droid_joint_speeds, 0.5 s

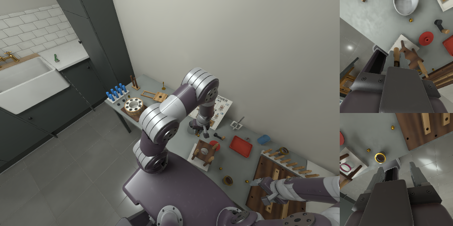R joints 26 14 49 108 3 10 -15, 310 -307 240, 0 1 -100, -24 -97 -1, 70. L joints -12 20 38 102 -2 19 48, 388 120 263, 1 1 -100, 56 -83 -1, 17. Torso joints 884. Base. Head 39 54. Camera -1 44 970, 45 36 -81, 63 -78 0

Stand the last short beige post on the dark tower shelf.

[0.00, 0.00, 0.00, 0.00, 0.00, 0.00, 0.00, 0.25, -0.24, 0.10, -0.01, -0.10, 0.00, 0.00, 0.20, 1.00, 0.000, 0.000, 0.000, 0.000, 0.00, 0.00]
